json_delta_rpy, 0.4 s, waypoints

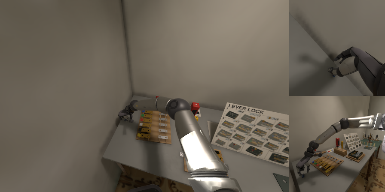R 565 66 881, -1 0 -100, 39 92 0, 15, tips 13 20 105, 13 59 106, 6 37 63, -8 34 55. Base. Camera 133 -15 1512, 72 -13 -68, -17 -98 0

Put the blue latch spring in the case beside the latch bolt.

{"arm": {"position": {"x": 40.9, "y": -8.7, "z": -24.5}, "rotation": {"roll": 0.0, "pitch": -0.5, "yaw": -7.9}, "thumb": {"thumb_x": -0.2, "thumb_y": 0.1, "thumb_z": 0.0}, "index": {"index_x": -0.1, "index_y": -0.2, "index_z": 0.0}, "middle": {"middle_x": 0.0, "middle_y": 0.2, "middle_z": -0.4}, "ring": {"ring_x": 0.0, "ring_y": 0.0, "ring_z": 0.1}}, "base": {"forward": 0.1, "left": -0.4, "turn_left": 0.0}}
